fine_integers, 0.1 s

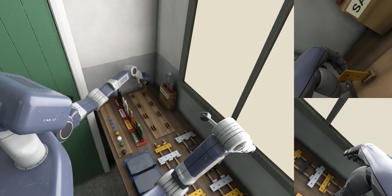R 582 -198 1170, 0 0 -100, 100 0 0, 96, tips 15 -12 123, 21 106 124, 4 106 125, -13 107 122, -28 104 102. L 700 557 950, 9 33 -94, -99 16 -4, 20, tips 15 -29 124, 24 -64 125, 6 -64 125, -10 -40 66, -22 -40 59. Base. Camera 134 -327 1749, 42 63 -66, 83 -55 0
58188,-19793,117017,22211,22209,-54,9600,1496,-1204,12306,2111,10564,12424,395,10632,12533,-1254,10667,12163,-2815,10435,10223,69980,55686,95019,-18508,21511,2802,2004,1516,-2927,12425,2384,-6418,12503,606,-6445,12533,-969,-4039,6602,-2178,-3959,5910,0,0,0

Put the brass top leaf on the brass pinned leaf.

58170,-19819,117014,22210,22209,-27,9600,1492,-1200,12307,2112,10562,12425,393,10631,12533,-1256,10666,12164,-2816,10434,10224,69983,55630,94777,-18503,21501,2802,2020,1532,-2933,12426,2379,-6389,12574,558,-6432,12531,-971,-4041,6541,-2131,-3965,5838,1,-1,0
